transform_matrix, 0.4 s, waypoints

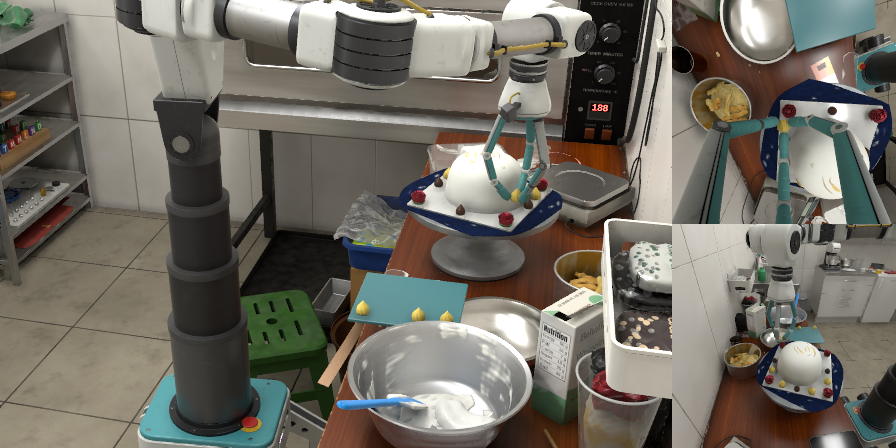R 592 -95 989, 0 0 -100, -62 78 0, 17, tips 0 -16 199, 12 7 200, -13 7 199. Base. Camera 475 -1476 1628, -12 88 -46, 99 13 -1
matrix: -0.782 -0.623 -0.002 0.592 -0.623 0.782 -0.004 -0.095 0.004 -0.002 -1.000 0.989; gripper: 0.017; thumb: 0.000 -0.016 0.199; index: 0.012 0.007 0.200; middle: -0.013 0.007 0.199
base: 0.000 0.000 0.000

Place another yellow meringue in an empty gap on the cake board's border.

matrix: -0.794 -0.607 0.006 0.600 -0.607 0.794 -0.001 -0.068 -0.004 -0.005 -1.000 0.949; gripper: 0.003; thumb: 0.000 -0.013 0.199; index: 0.008 0.004 0.198; middle: -0.009 0.005 0.198
base: 0.000 0.000 0.001
